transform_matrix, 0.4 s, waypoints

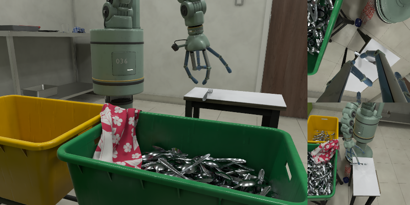R 495 231 679, -7 23 -97, -39 89 24, 182, tips 0 50 141, 17 -5 192, 76 104 177, -76 104 177, -17 -6 192. Camera 1333 -320 853, -89 36 -26, 37 93 1
matrix: -0.917 -0.393 -0.071 0.495 -0.399 0.889 0.227 0.231 -0.027 0.236 -0.971 0.679; gripper: 0.182; thumb: 0.000 0.050 0.141; index: 0.017 -0.005 0.192; middle: 0.076 0.104 0.177; ring: -0.076 0.104 0.177; little: -0.017 -0.006 0.192

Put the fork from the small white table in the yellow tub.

matrix: -0.760 -0.629 -0.165 0.452 -0.649 0.722 0.240 0.279 -0.032 0.289 -0.957 0.680; index: 0.017 -0.006 0.192; middle: 0.075 0.104 0.177; ring: -0.075 0.104 0.177; little: -0.017 -0.005 0.192
